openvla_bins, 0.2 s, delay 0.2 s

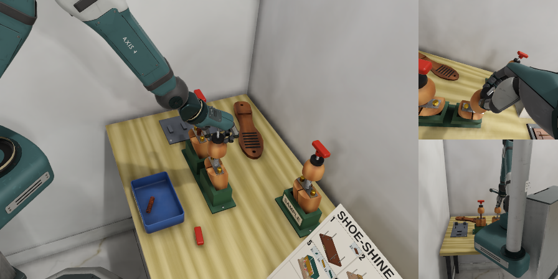R 22 -9 984, -3 51 86, 100 2 3, 25, tips 12 27 124, 21 65 125, 4 70 125. Base. Camera 1687, 4 -72 -69

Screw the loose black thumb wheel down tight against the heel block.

128 128 128 128 128 128 86 128 124 128 128 133 128 129 132 128 128 128 128
